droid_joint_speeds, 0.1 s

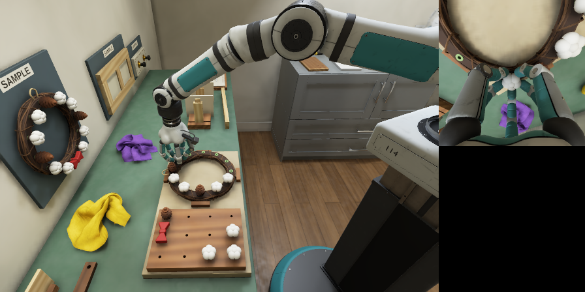R joints 46 73 53 0 54 -22, 544 -509 78, 0 0 -100, 91 -41 0, 29, tips 0 -23 146, 21 -8 146, 13 18 146, -13 18 146, -22 -8 146. Torso joints 863. Base. Camera 657 154 649, -31 -72 -62, -92 40 -1

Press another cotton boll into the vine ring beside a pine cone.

[-0.01, -0.01, 0.01, 0.00, 0.01, 0.01, 0.91, 0.000, 0.000, 0.000, 0.000, 0.000, 0.000, 0.000, 0.000, 0.000, 0.000, 0.000, 0.000, 0.000, 0.000, 0.000, 0.002, 0.000, 0.000, 0.00]
